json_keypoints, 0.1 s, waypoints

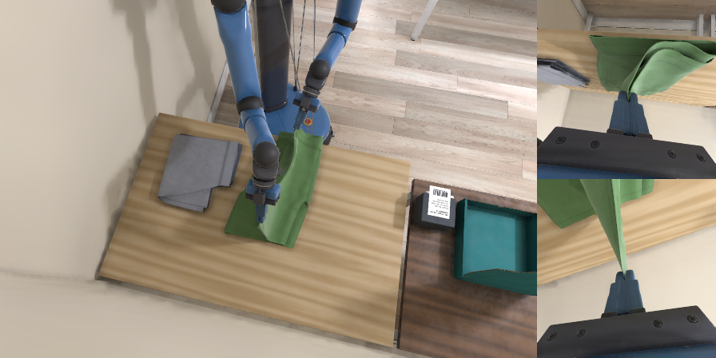R 692 -351 231, 57 -32 -76, 61 78 14, 2. L 371 -82 96, 57 -59 -57, 72 69 0, 3. Base. Camera 929 -396 1280, -31 10 -94, 36 93 -2
{"right": {"points": [623.7, -313.3, 321.8, 685.6, -359.8, 229.4, 699.1, -342.7, 232.4]}, "left": {"points": [303.2, -11.1, 164.5, 379.4, -74.3, 95.7, 362.6, -90.3, 95.7]}, "base": [0.0, 0.0, 0.000]}

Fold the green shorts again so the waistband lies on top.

{"right": {"points": [640.8, -297.1, 331.7, 702.6, -343.8, 239.5, 715.1, -328.5, 242.3]}, "left": {"points": [312.8, -2.5, 169.8, 387.7, -67.0, 100.7, 370.7, -82.6, 100.7]}, "base": [-0.5, -0.3, 0.000]}
